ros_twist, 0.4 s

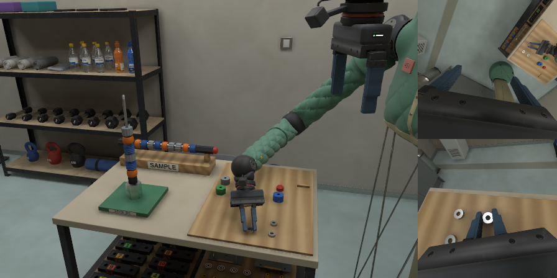R 673 75 808, 1 71 -71, 100 -1 0, 21. L 574 445 1343, 0 0 -100, 0 -100 0, 110. Base. Camera 861 1014 1503, -6 -93 -37, -100 7 -2

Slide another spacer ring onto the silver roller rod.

right_twist: {linear: {x: 0.043, y: -0.039, z: 0.141}, angular: {x: 0.01, y: -0.01, z: -0.08}}
right_gripper: {position: 0.012}
left_twist: {linear: {x: 0.000, y: 0.000, z: 0.000}, angular: {x: 0.00, y: 0.00, z: 0.00}}
left_gripper: {position: 0.110}
cmd_vel: {linear: {x: 0.000, y: 0.000}, angular: {z: 0.000}}
